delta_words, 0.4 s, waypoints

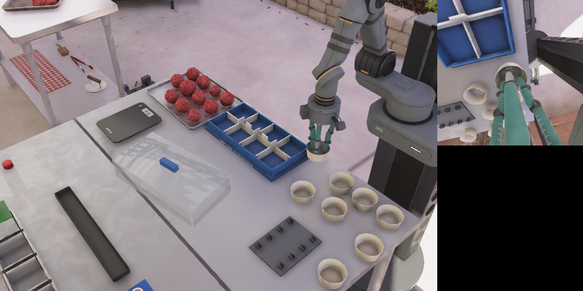R 289 1006 1110, 0 100 0, 37 0 93, 38. Base. Camera 1092, -3 66 75, 100 5 0

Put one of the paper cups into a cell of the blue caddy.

R left 63 up 9 away 68 open 1
